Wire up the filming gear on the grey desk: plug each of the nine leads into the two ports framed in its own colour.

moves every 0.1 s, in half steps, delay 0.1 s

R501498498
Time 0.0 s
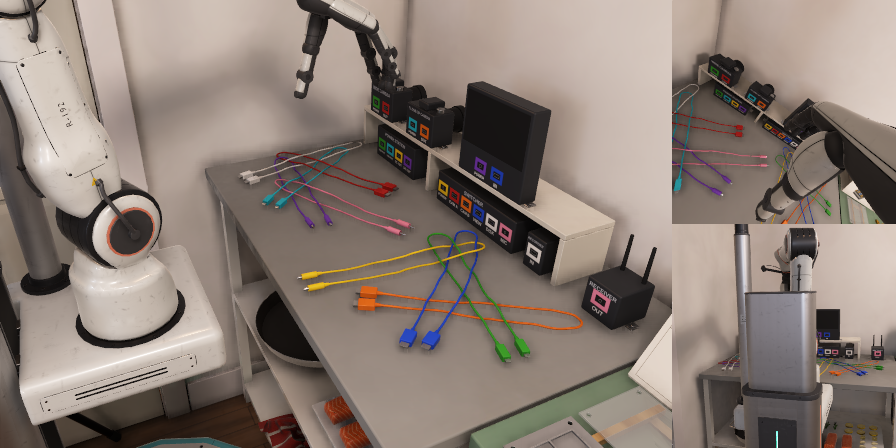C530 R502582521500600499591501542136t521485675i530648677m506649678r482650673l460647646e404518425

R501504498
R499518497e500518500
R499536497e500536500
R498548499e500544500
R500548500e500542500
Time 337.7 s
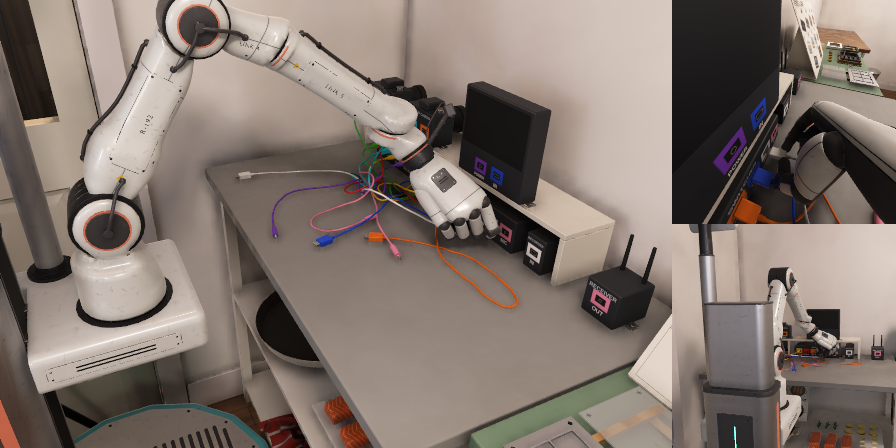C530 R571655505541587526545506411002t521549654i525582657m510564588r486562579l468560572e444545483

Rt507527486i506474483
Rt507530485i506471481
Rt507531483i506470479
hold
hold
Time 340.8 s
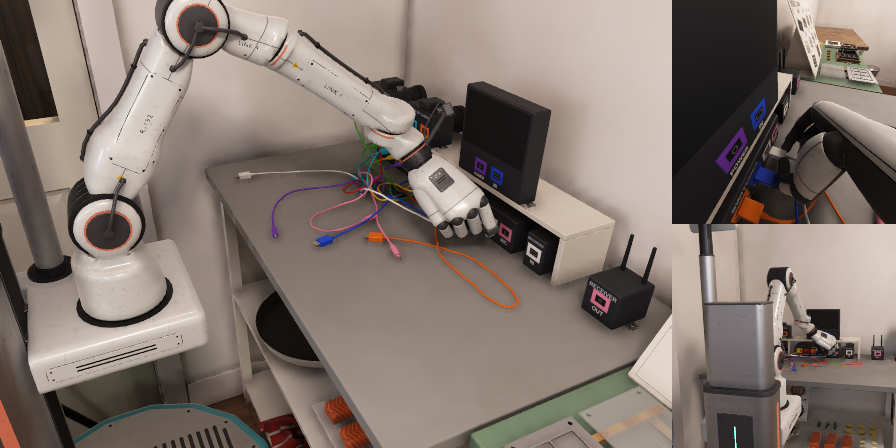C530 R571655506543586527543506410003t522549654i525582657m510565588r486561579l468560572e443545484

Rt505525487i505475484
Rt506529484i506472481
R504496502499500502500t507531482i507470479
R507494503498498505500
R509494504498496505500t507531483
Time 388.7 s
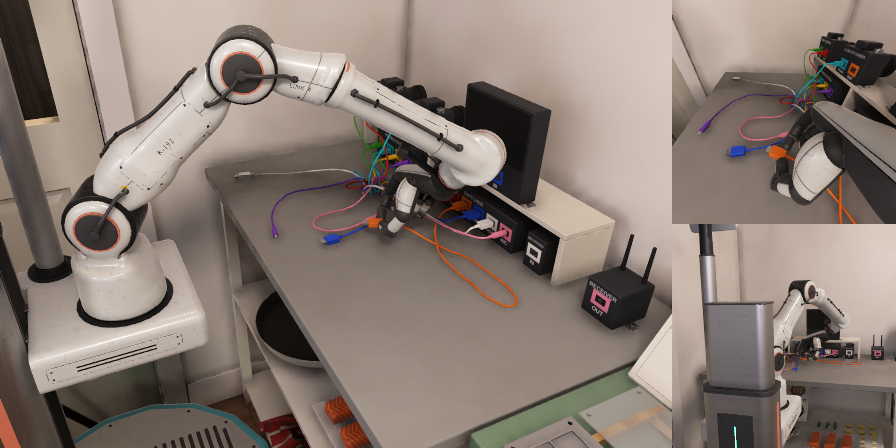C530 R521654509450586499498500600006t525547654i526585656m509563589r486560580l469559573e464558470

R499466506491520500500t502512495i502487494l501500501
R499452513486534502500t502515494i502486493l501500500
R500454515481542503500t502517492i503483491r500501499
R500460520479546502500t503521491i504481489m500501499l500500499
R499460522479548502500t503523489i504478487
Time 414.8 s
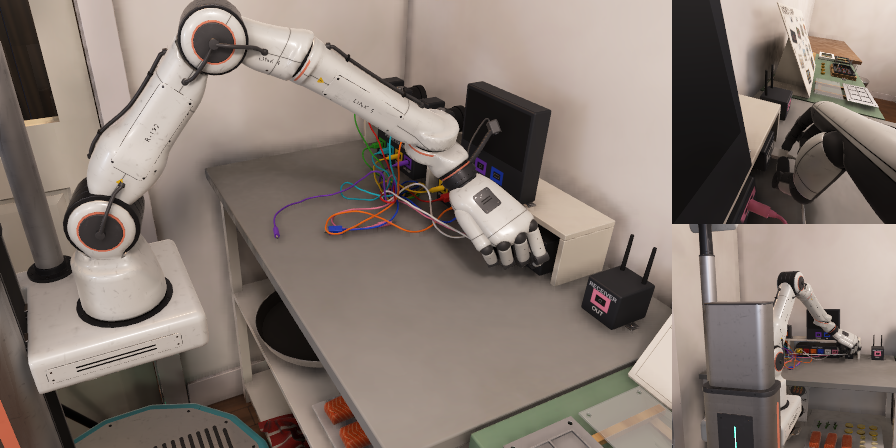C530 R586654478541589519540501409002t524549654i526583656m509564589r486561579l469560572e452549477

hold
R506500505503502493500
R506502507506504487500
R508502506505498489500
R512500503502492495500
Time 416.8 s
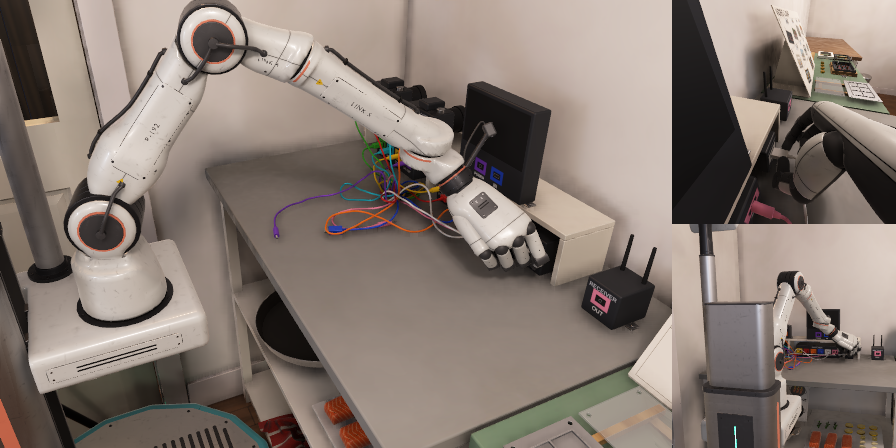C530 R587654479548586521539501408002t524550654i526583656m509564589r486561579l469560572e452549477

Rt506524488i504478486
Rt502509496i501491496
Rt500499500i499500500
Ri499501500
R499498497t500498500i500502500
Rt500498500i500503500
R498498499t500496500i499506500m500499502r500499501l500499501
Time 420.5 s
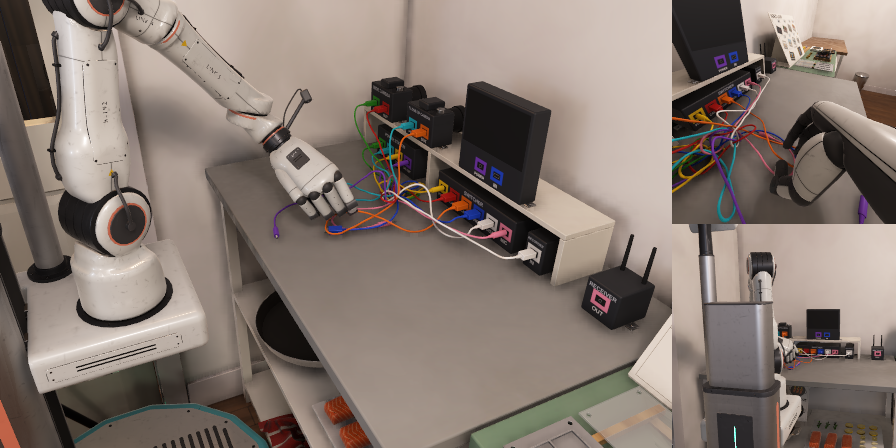C530 R503653528544586524549499413012t524543654i525590657m509562605r486557594l470556584e408532476

hold
R500500500t500502501i500498500
R499504502500508500500t500505501i501495500
R497508501500516500500
R495510502500520500500t500504500i500496500
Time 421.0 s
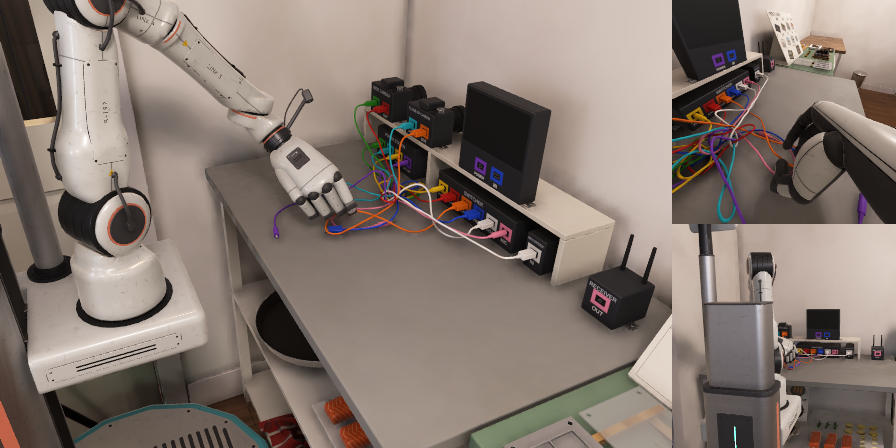C530 R502653528544587523546500411007t524546655i525587657m509562605r486557594l470556584e408533476

R496510500500520500500t501504498i501495498m500500499r500500499l500500499
R498514499500512500500t500499500i500499500m500500501r500500501l500500501
R501520498t500501498i500496498m499500500r499500500l500500499
R501522498t499499501i499501501m500500501r500500501l500500501
R499520497
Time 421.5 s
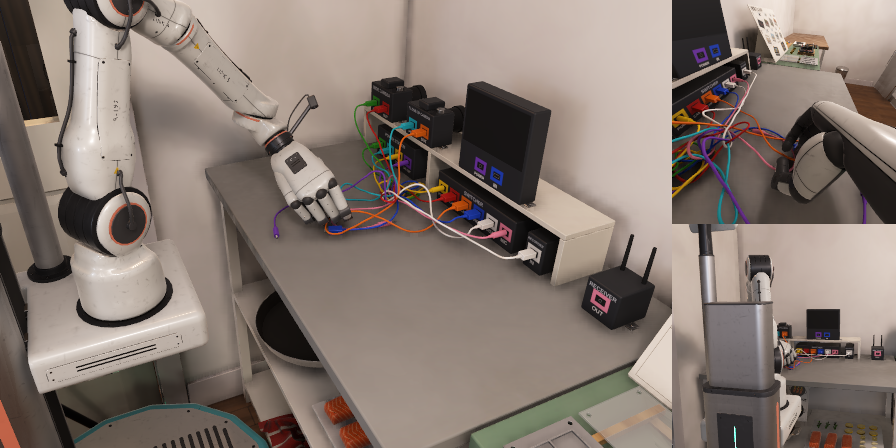C530 R502658528547587518536500407002t525549654i526583656m509562605r486557594l470556584e412534483

R499512497t500500501
hold
hold
Rt500503500i500498500
Rt500505500i501495500
Rt500505500
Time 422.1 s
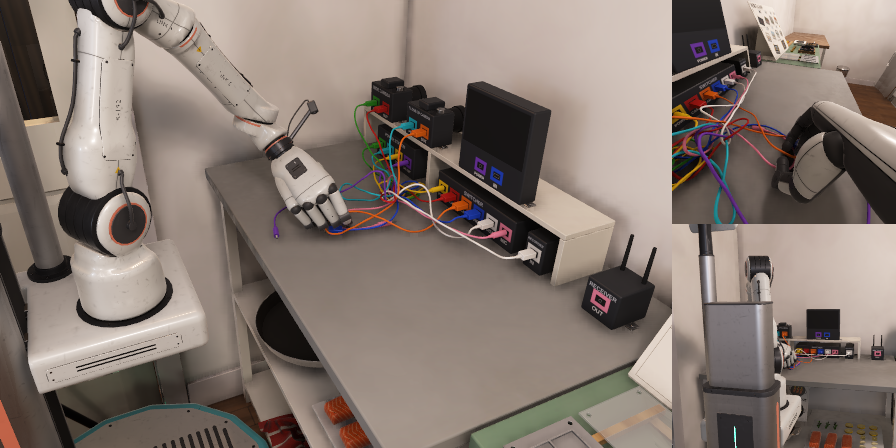C530 R502660528547587518536500407001t524550655i525584657m509562605r486557594l470556585e413535485

Rt500504500i501495500
Rt500503500i500495500
Rt500503500i500495500
Rt500504500i500495500
Rt500505500i501494499
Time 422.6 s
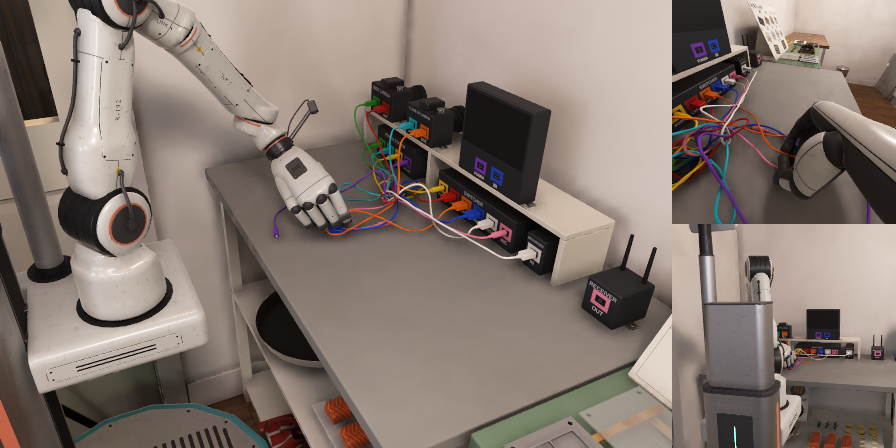C530 R502660528546587518536500407000t524555655i526577658m509562605r486557594l470556585e413535485

Rt500501499i500497499
Rt501504497i501495497m499500499r500500499l500500499
Rt501507496i502492495m500500496r500500496l501500496
Rt501510495i502490494m500499495
Ri502491495m500500495r500500496l501501496
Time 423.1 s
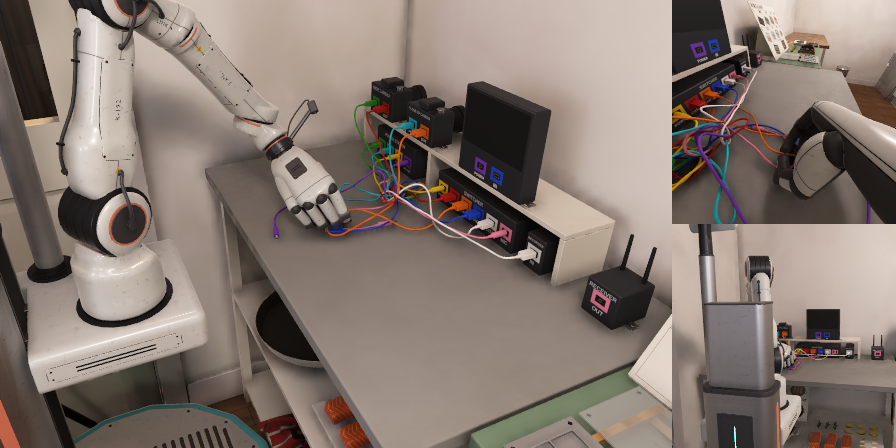C530 R502660528546587518536500407000t525555655i527575657m509562603r486557592l470556583e413535485

Rm500500495r500500496l501501496
Rm500500496r500500496
Rm500500496r500501496l501501497
R498498499m500500496r500501496l500501497
R496492498m500500496r499501496l500501497
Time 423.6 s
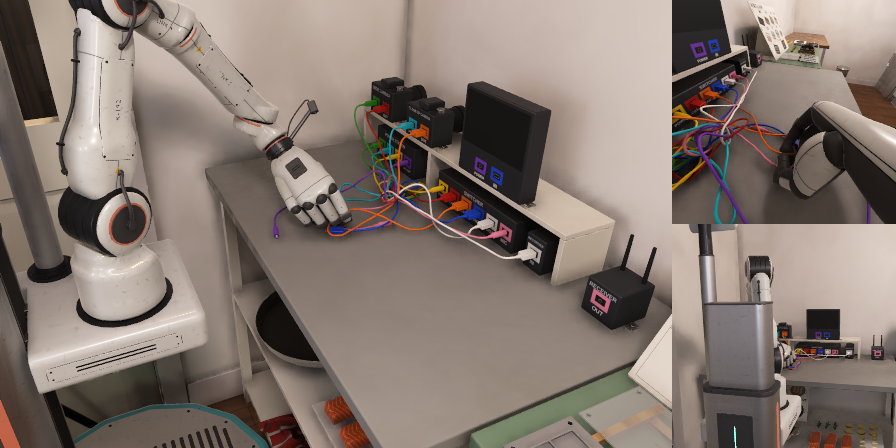C530 R502660528546587518536500407000t525556655i527575657m509562596r487557586l470557577e413535485

R495484496m500500496r499501496l500501497
R494478495m500501496r499501497l500501497
R494474495
R497470497m500502498r500502498l500501498
R499470497
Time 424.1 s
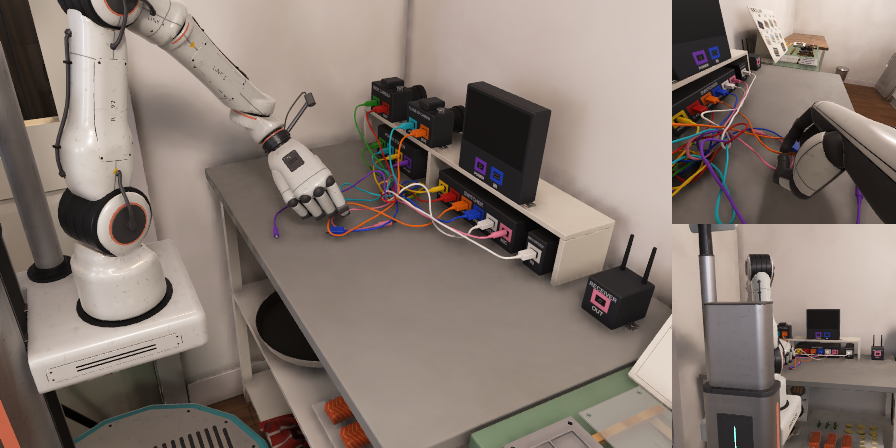C530 R501655528546587518536500407000t525556655i527575657m509563590r486558581l469559573e411534481

R499480497r500502499
R499492497500502500500r499502499
hold
hold
hold
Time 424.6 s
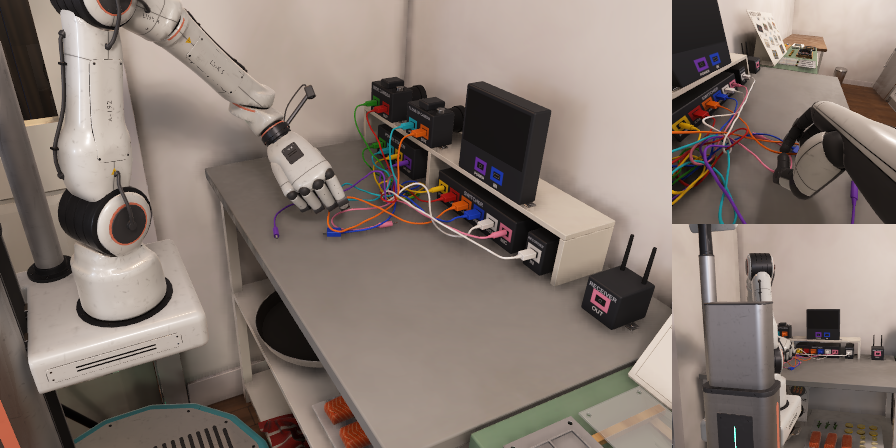C530 R500651527547587517536500407000t525556655i527575657m509564589r485561579l469560572e409533479

hold
hold
hold
hold
R506480487503496503500
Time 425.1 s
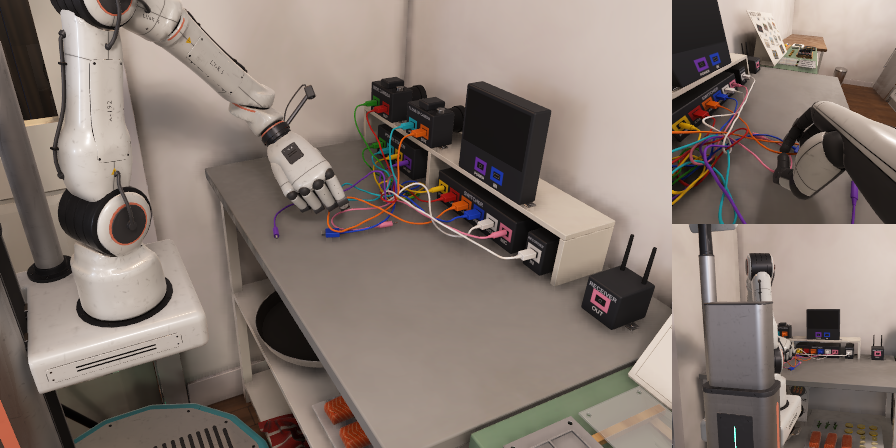C530 R500651527547587517536500407000t525556655i527575657m509564589r485561579l469560572e409533479

R513462475506490507500
R520462461509482513500
R525478450512478521500
R530486443512474521500
R533490442514472517500
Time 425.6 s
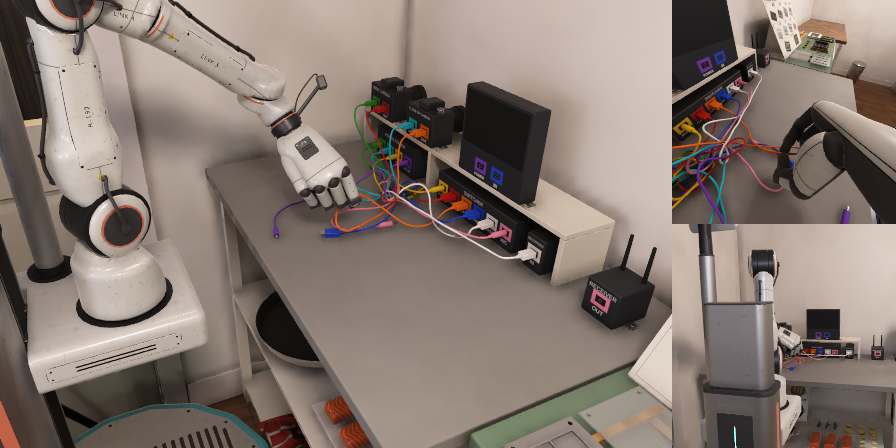C530 R505645519532590530548512413000t525556655i527575657m509564589r485561579l469560572e401532467

R531496442513472515500
R529498445511474509500
R528502449511478505500
R527504451510480502500
R526506452506482501500
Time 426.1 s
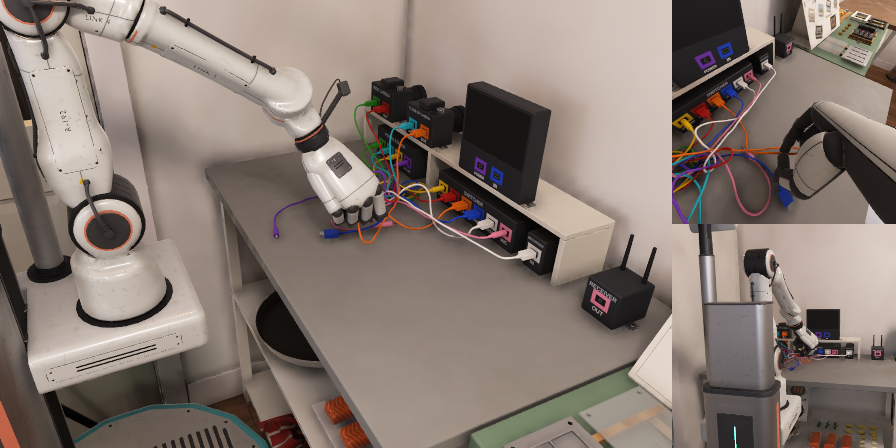C530 R512645506512587547566529430000t525556655i527575657m509564589r485561579l469560572e393532463

R527508455504484495500
R527514455503482488500
R527518451499482482500
R527524451491484476500
R524528456486488472500
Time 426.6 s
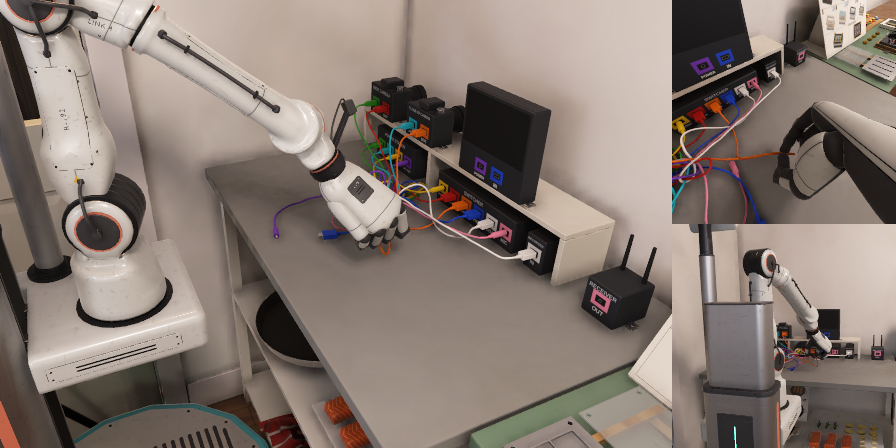C530 R519648494511585551579524444000t525556655i527575657m509564589r485561579l469560572e396532465

R522536462485490469500
R520538465486490472500
R512538474490494482500
R506532481
R501520492
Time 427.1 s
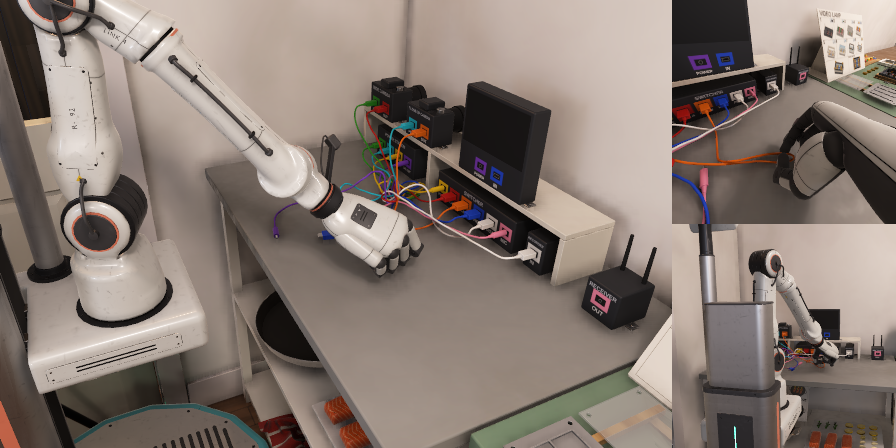C530 R525658485525587543587500450000t525556655i527575657m509564589r485561579l469560572e404532466

R499506497500500500500
hold
R499500497
hold
hold
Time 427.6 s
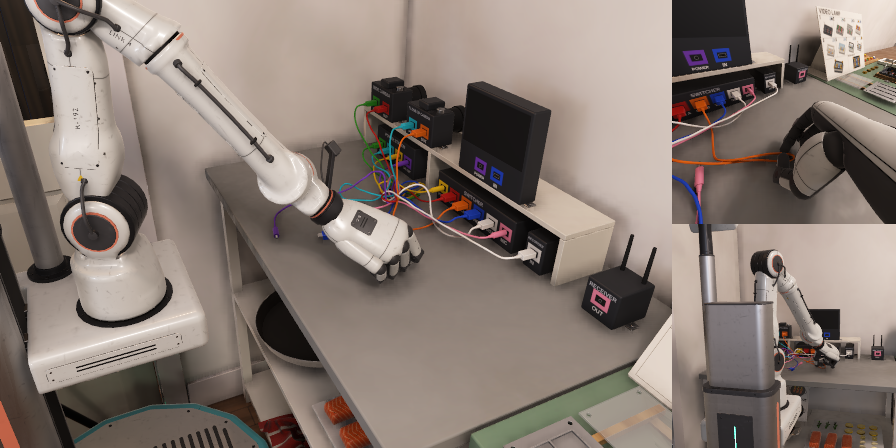C530 R525659485525587543587500450000t525556655i527575657m509564589r485561579l469560572e406532466

hold
Rt500503497i500497497m500499503r500499502l501499502
Rt499494499i498508499m500499508r500499506l502497508
Rt499487500i497515500m500497512r501495510l501498508
Rt500486501i498516500m500499506r500497511l501498509
Rm500500503l500499506
Rt500497500i500503500m500500503r500500503l500498504
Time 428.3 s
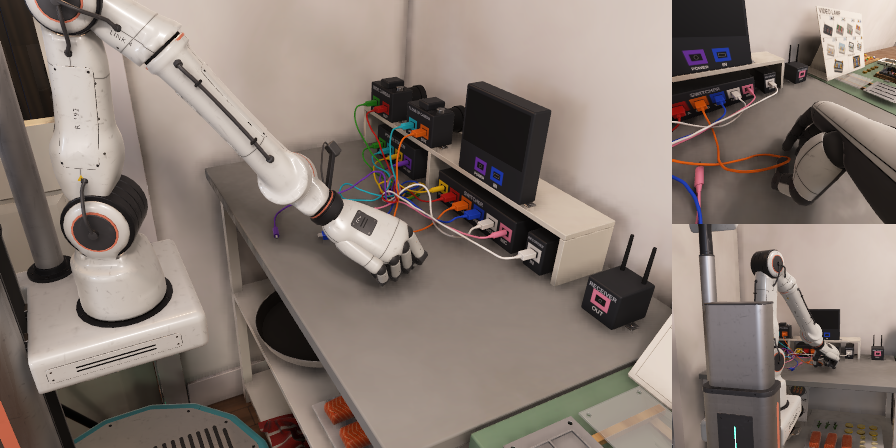C530 R526659485525587543587500450008t524545654i525589657m509561600r486557589l470557580e407532466

Rm499500506r500500502l500499502
hold
hold
R500496500
R500482500500498496500
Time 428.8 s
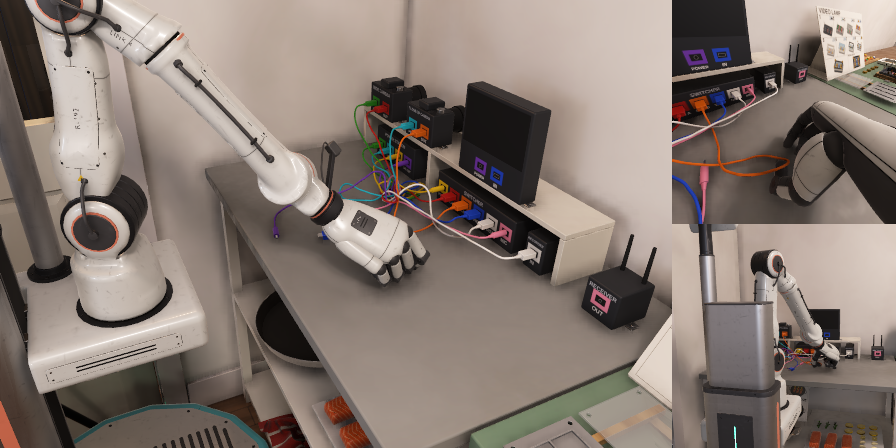C530 R526659485525587543587500450013t524542654i525592657m508561605r486557594l470555585e407532466

R500466500499496493500
R501464503496488489500
R503470508494480489500
R504476511492476488500
R502480510492472488500
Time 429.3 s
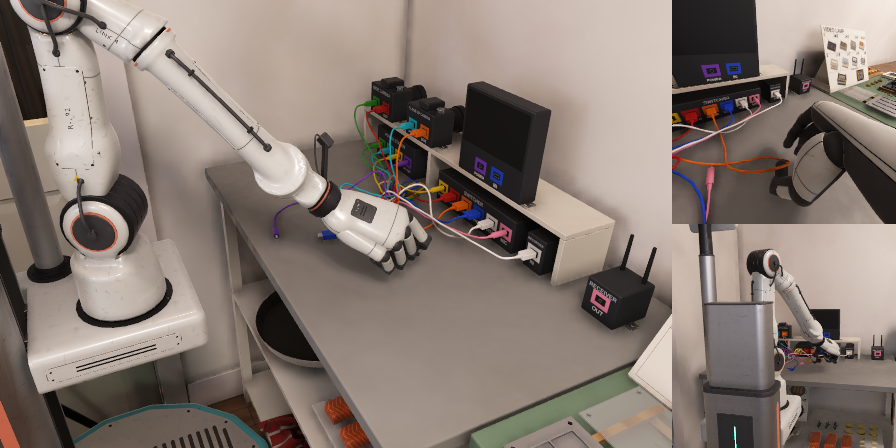C530 R526652485527586543590493458013t524542654i525592657m508562605r486557594l470555585e401532466

R499486508494468489500
R496488509496464489500
R492484512496458489500
R489482515495452491500
R486482516496446494500
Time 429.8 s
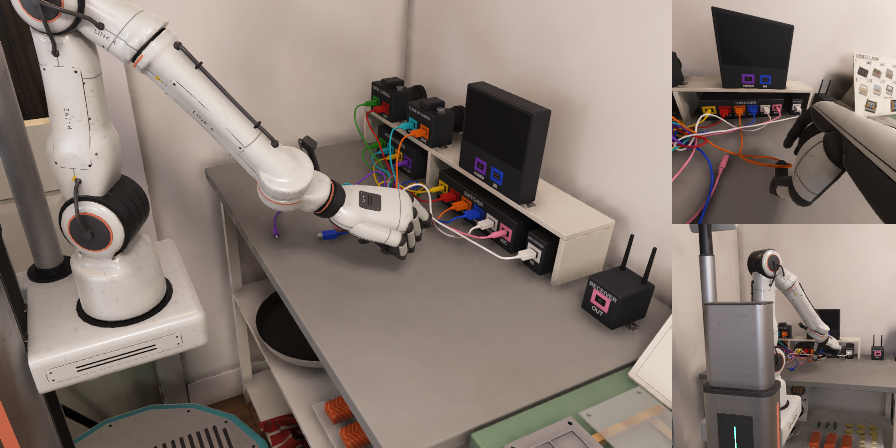C530 R526648489522586546597480489013t524542654i525592657m508562605r486557594l470555585e403532466

R486482516496446498500
R487482518496446500500
R486484520495446502500
R487486523497446503500
R487486523497446503500
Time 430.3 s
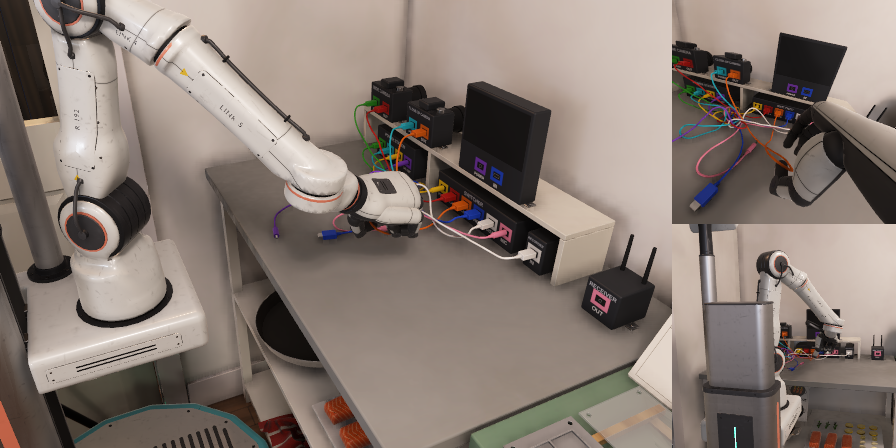C530 R521643494500588547590479539013t524542654i525592657m508562605r486557594l470555585e413532463

R488488526494444504500
R487490529493446506500
R485492533493446506500
R484496535493446506500
R485500537493446506500
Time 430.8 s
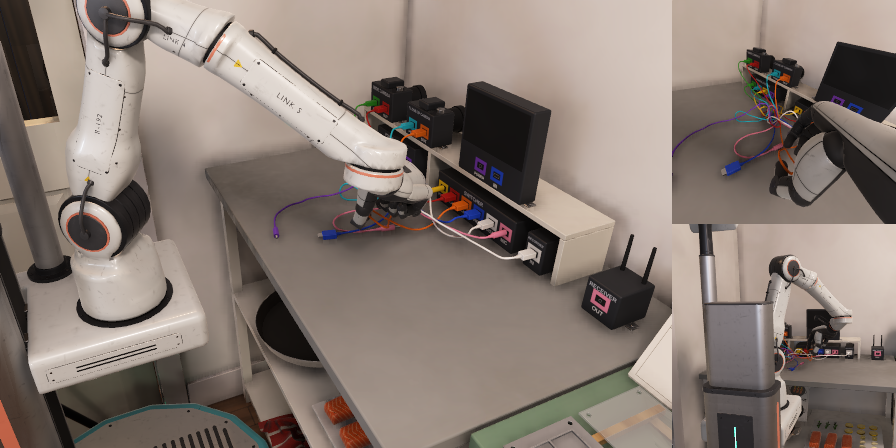C530 R515641500475590535560487579013t524542654i525592657m508562605r486557594l470555585e428536462

R484506539493446506500
R481512542493446506500
R478520543492448507500
R475534541492452507500
R472548538494458508500
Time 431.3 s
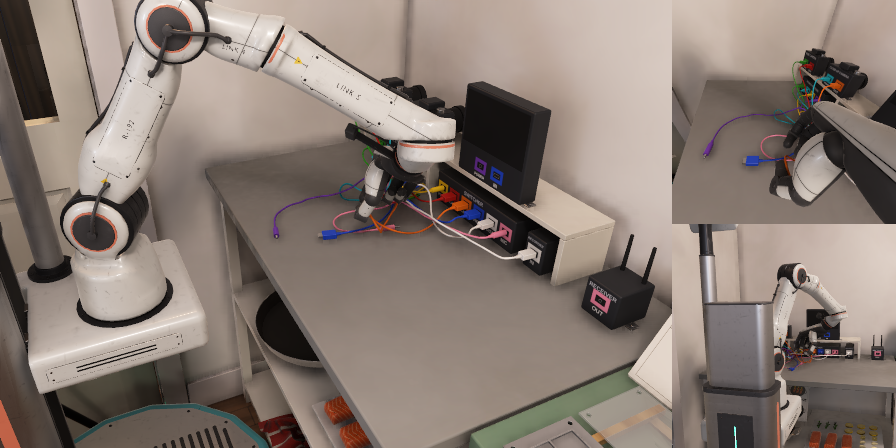C530 R510643509458590509515497599013t524542654i525592657m508562605r486557594l470555585e444543467

R474554523497474507500
R481548509498490504500
R488524501
hold
R498498499
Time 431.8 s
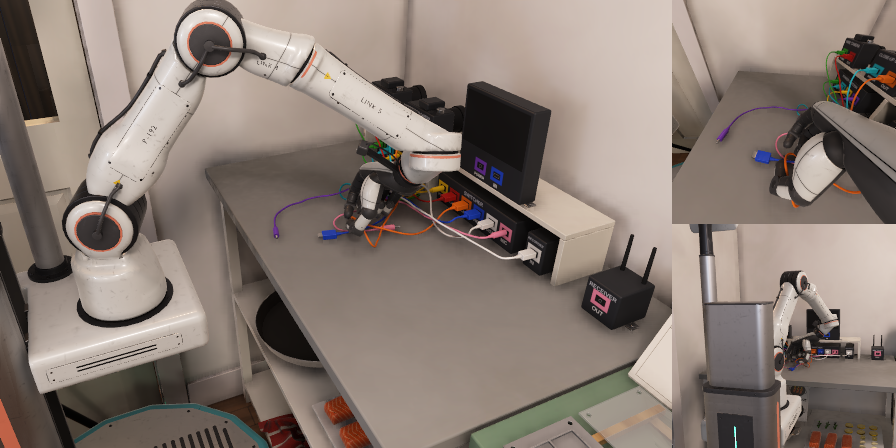C530 R504655514453588496493501600013t524542654i525592657m508562605r486557594l470555585e452549472

hold
Rt500496500i499503500
Rt499489500i499508500
Rt498485503i498510502
Rt498487503
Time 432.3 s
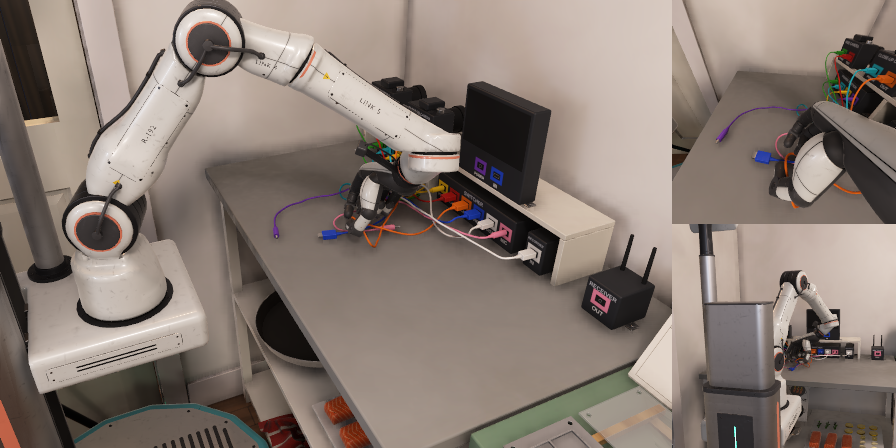C530 R504655514453588496493501600019t524538654i524595657m508562605r486557594l470555585e452548472

Rt498492502
Rt499496501
R503496499t499499500
R516488498t500501500
R532480497t500503500
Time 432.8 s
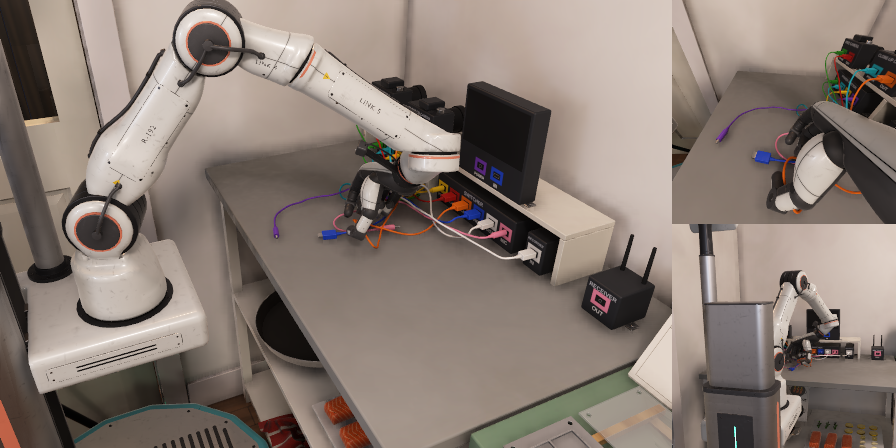C530 R504655514453588496493500600036t522524658i523602659m508562605r486557594l470555585e452548472

R539476496t500504500
R538474498t500504500
R537476497t500503499
R532478497
R519488497
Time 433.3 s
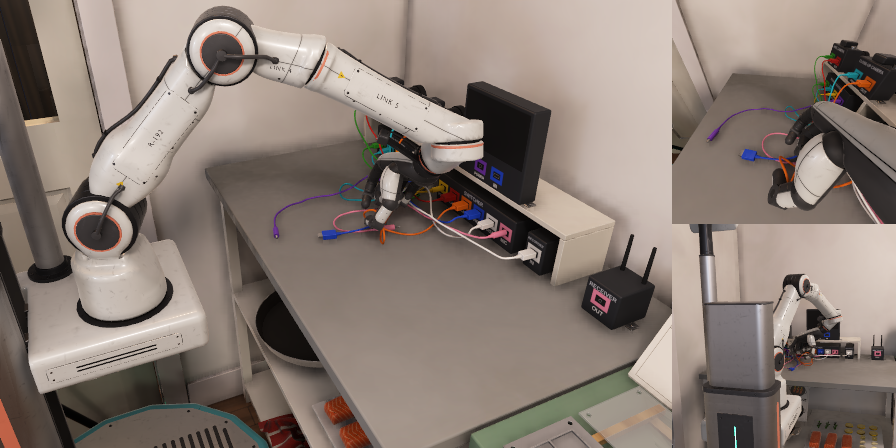C530 R514649513453588497493500600031t522529657i523602659m508562605r486557594l470555585e457552472

hold
hold
R498498499
R494498499t501504498i501497498
R473500497t502509498i502491498
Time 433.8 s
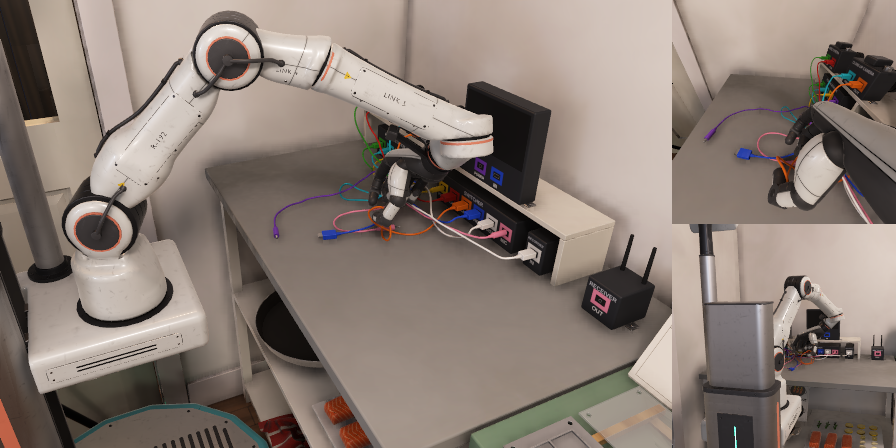C530 R517648513453588497493500600030t522530657i523602659m508562605r486557594l470555585e459554472

R451504497t500501501i500499500
R436512500t500503498i500498498m501500499r500501498l501501498
R434522501t500498499i500497499m500500501r500501500l501500500
R451530502t501505499i501494499
R471530502t501505500m500500501r500500501l500500501
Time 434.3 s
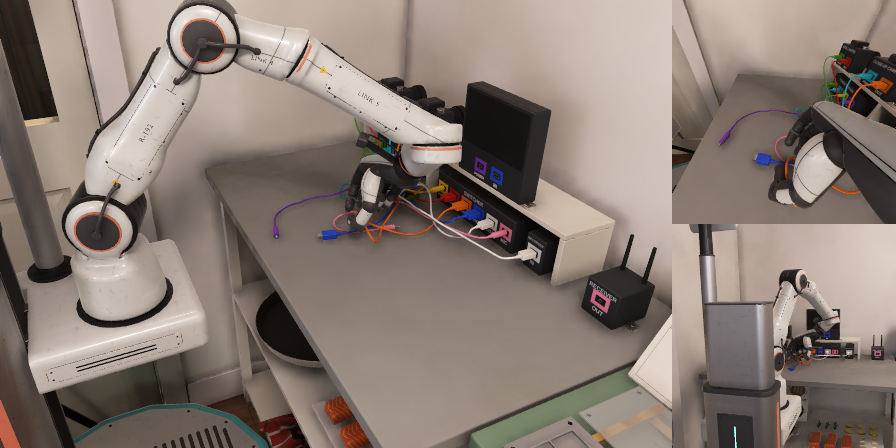C530 R503652513453588496494501600022t523535654i524596656m509562605r486557593l470555584e450547472

R486518502i501497500
Rt500503500i500498500
R498498499t500502500
Rt500499500i500499500
hold
R492504499501498503500t500499500
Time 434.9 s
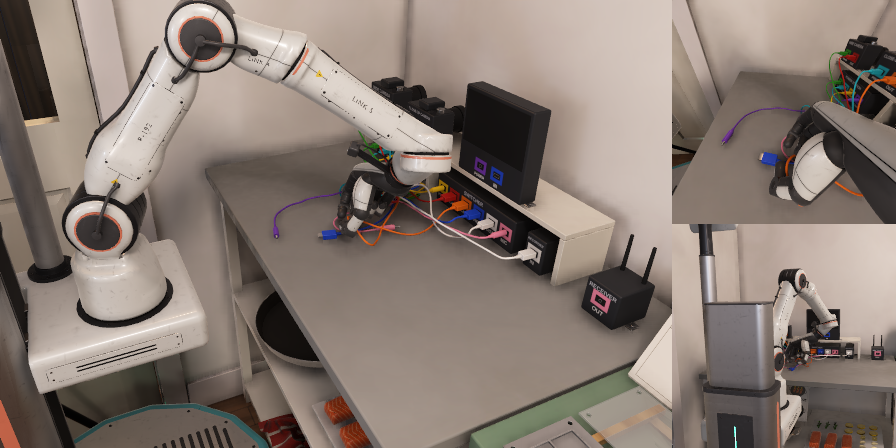C530 R501655513453588496493500600014t524541655i525592656m509562606r486557594l470556585e450547472

R477512496500496509500t500503499i500497499m500500498r500500499l500500499
R469520495500496511500t500503500i500499500m500501500r500499500l501500500
R474522495499496508500i500498500r500499500
R482520496t500504499i500496499m500500498r500500497l500500498
R490518498t500499500i500499500m500500501r500501500l499500500
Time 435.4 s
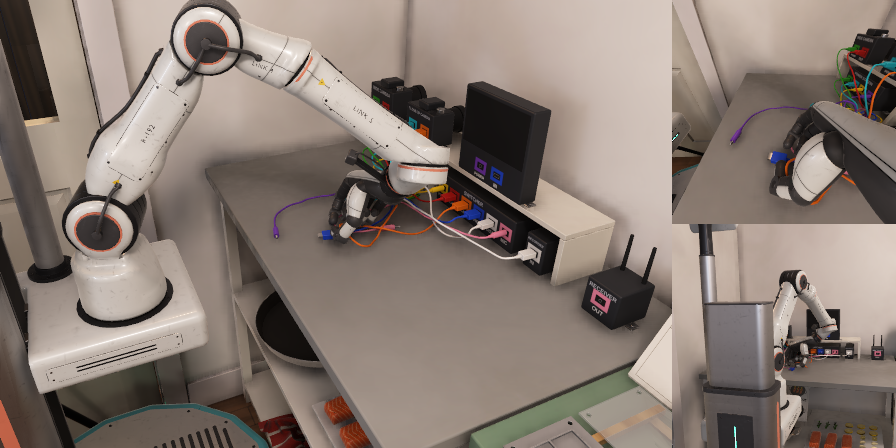C530 R495659513448585495491500600013t524542654i525591656m509562605r486557594l470556585e452548472

R498512499t500500501i500501500l500500501
R514506502t500499501r500500502
R518502504500500500500l501500500
R506506501
R496506498
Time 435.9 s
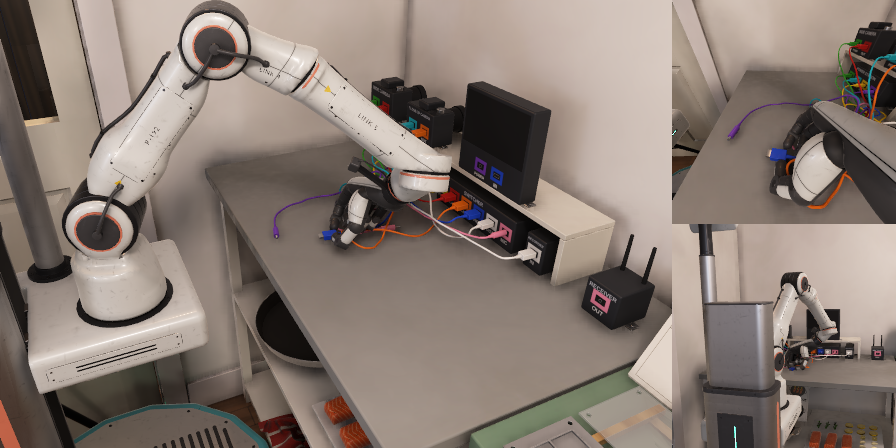C530 R497662513447585495490500600012t524543655i525591656m509562606r486557594l470556585e454550473

hold
hold
Rt499505500i500496500
hold
hold
Ri500496501
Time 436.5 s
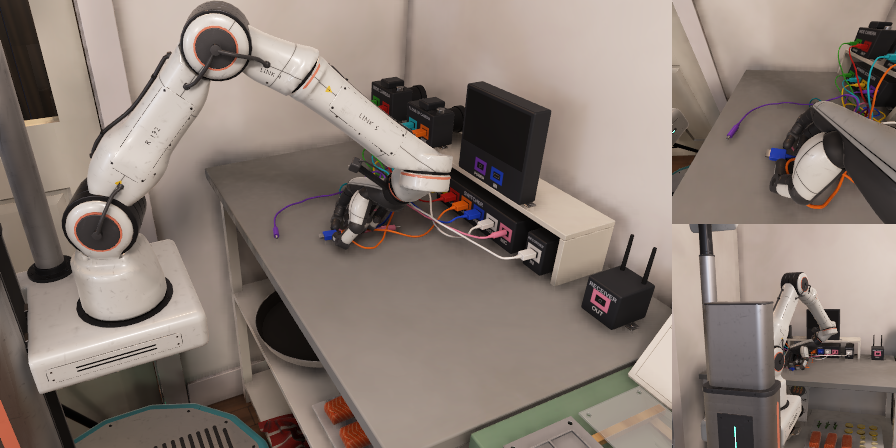C530 R497662513448585494490500600008t525546654i525588656m509562606r486557594l470556584e454550473

hold
Rt499498500i500500501
R495506498t500503498i501496498m500500498r500500499l500500499
Rt500509496i501491496m500499495r500500496l500500496
Rt501512496i502489495r500500496l501500496
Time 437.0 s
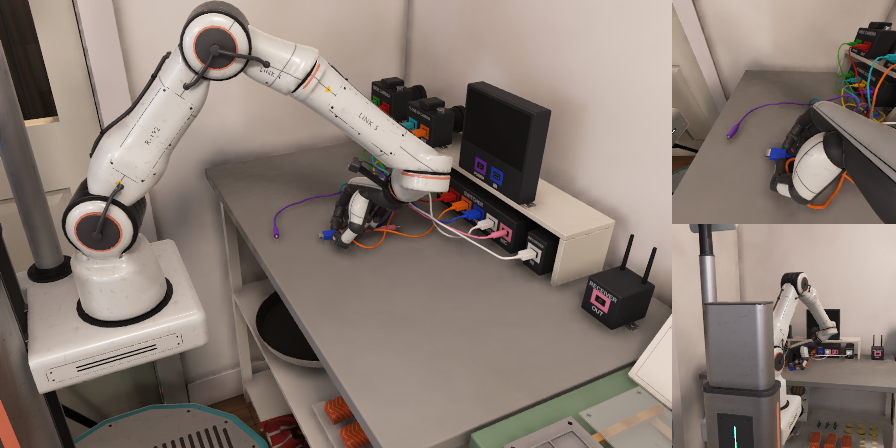C530 R497662513448585495490500600007t525546654i525586656m509562605r486557593l470556584e454550473

Rm500500495r500500496l501501496
Ri502490496m500500495r500500496l501501496
Rr500500496
Rm500500496r500501496l500501497
Rt500511496m500500496r500501496l500501497
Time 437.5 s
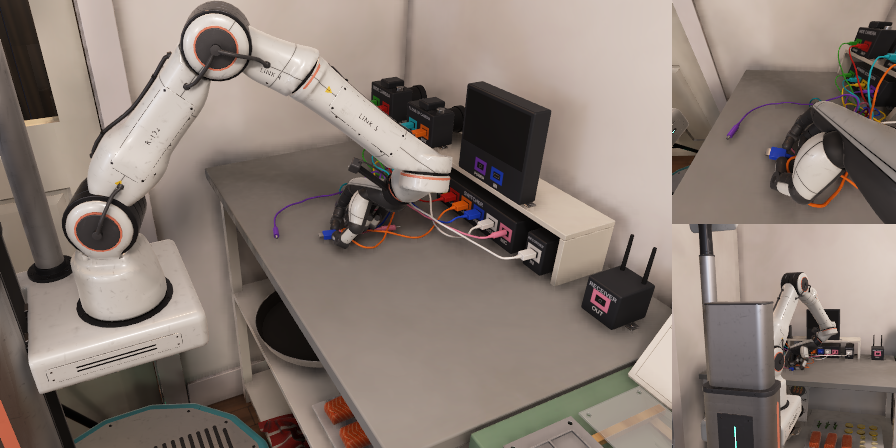C530 R497663513448585495490500600004t526548654i526585656m509561597r486557587l470557578e454550473

hold
R496500498i501489495m500500496r499501496l500501497
R496492498
R496482498m500501497r499502498l500501498
R496474498t500509496i502490496m500502498r500502498l500501498
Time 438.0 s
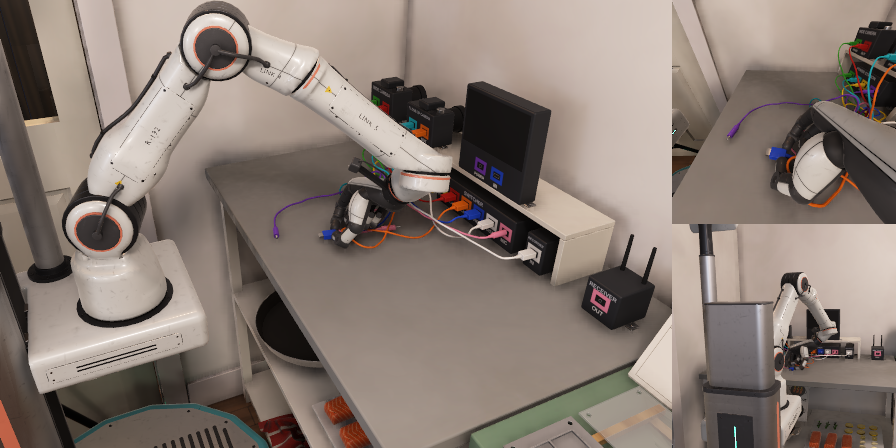C530 R497662513447585494490500600004t525548654i525585656m509562591r486558581l469558574e454550473

R498468499t500506498i501494498m500502498
R498464499t500504499r500502499
R498470499t500505499i501495498
R498484499
hold
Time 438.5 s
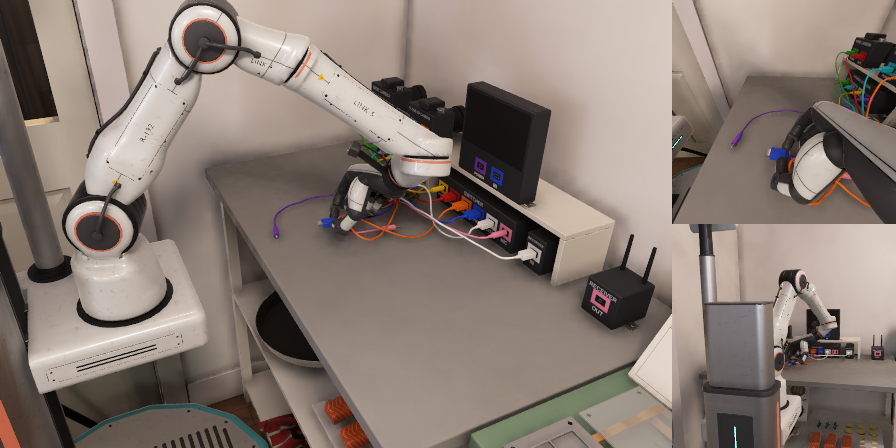C530 R496654513448585495490500600005t525547654i525585656m509564589r486561579l469559572e450547472

hold
R513490477t500507497i501493497m500500501l500500501
R528480453500504500500t501512495i502489495r500500501
R542468436502514496500t501514494i502486494l501500501
R550462428502524495500r499500500
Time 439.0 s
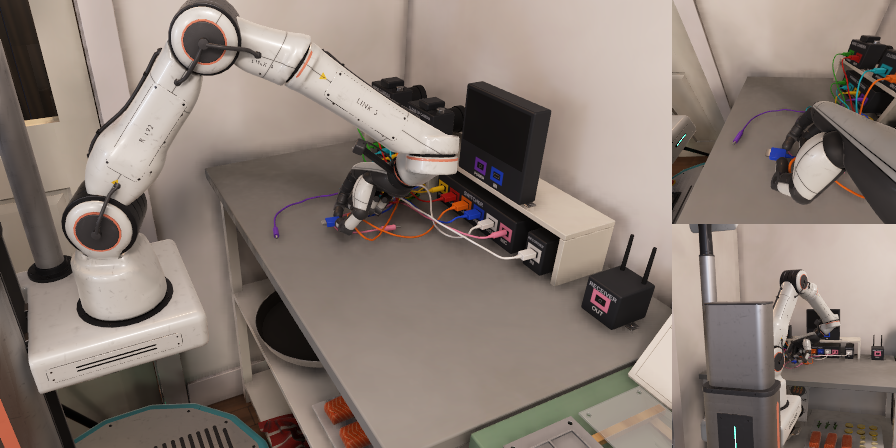C530 R499652508447585495491500600005t525548654i525585656m509564590r486561580l468559572e451548471

R544462437502536495500i503486493l501500500
R536470450503546493500t502518492i503483491m500500499
R531472461503550493500t502521490i504480489
R526474468503552493500t503524488i505477487r500501499
R522476475503552493500t503526486i505474485
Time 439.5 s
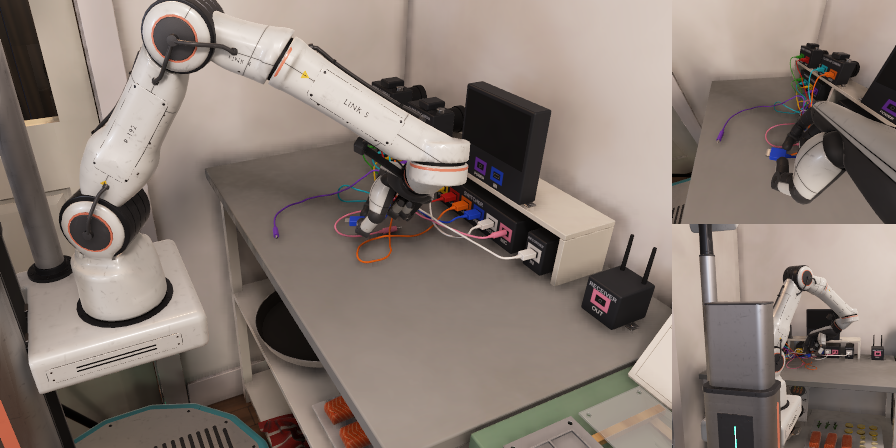C530 R512643494454587516527497596004t524548654i525585657m509564589r485561580l469559573e445543461

R521478479503552493500t504529484i506472482
R520478480503552493500t504530483i506471481
R518480484505552494500
R517482488505550494500
R516482490504552495500
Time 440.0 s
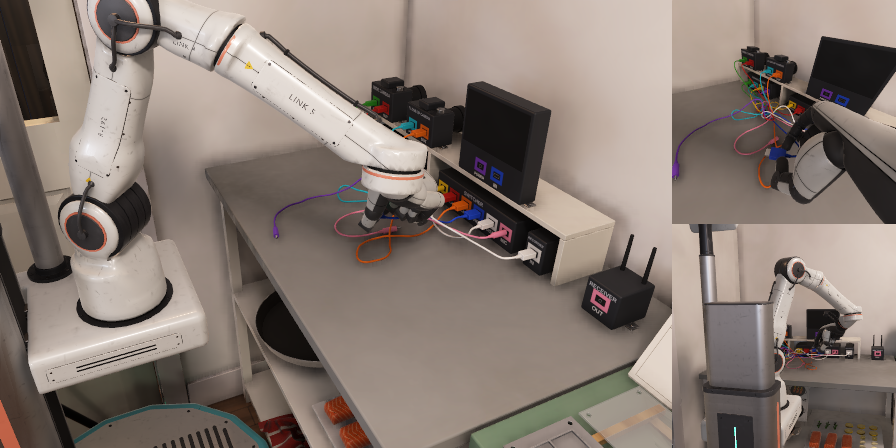C530 R519638489472588538569491572004t525549654i526585657m509564589r485561580l469559573e429537459

R517482492504554495500
R515484496504552495500
R514484498504552495500
R516484498505552494500
R517486501507552494500
